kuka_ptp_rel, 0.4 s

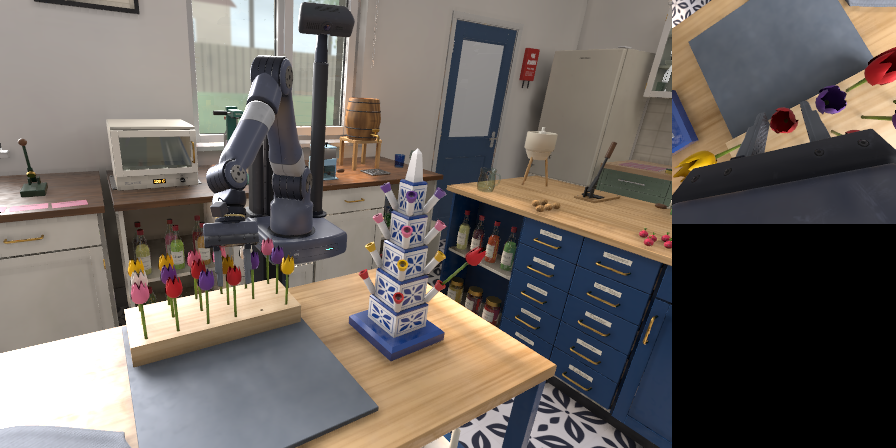R joints 43 33 92 29 32 -53, 484 -322 149, 49 -10 -87, -21 -98 0, 45. Torso joints 584. Base. Camera 1230 -529 553, -81 49 -34, 50 86 5

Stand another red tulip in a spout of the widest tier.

PTP_REL {A1 -0.07, A2 0.06, A3 0.09, A4 0.09, A5 -0.15, A6 -0.03}
GRIP(27.0)
